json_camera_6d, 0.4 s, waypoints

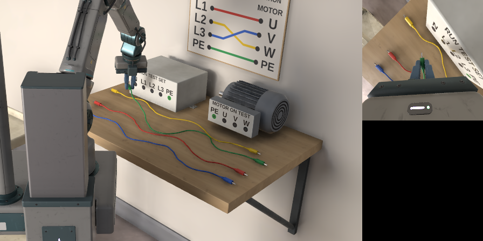R -192 -131 2017, -12 75 65, 97 -6 24, 11. Base. Camera 863, 5 -90 -44
{"arm": {"position": [-0.192, -0.131, 2.017], "rotation": [-0.217, -0.662, 0.718, 0.969, -0.059, 0.238], "gripper": 0.011}, "base": [0.000, 0.000, 0.000]}

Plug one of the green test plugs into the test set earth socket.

{"arm": {"position": [-0.129, -0.111, 1.974], "rotation": [0.251, -0.638, 0.728, 0.968, 0.150, -0.202], "gripper": 0.000}, "base": [0.000, 0.000, 0.000]}
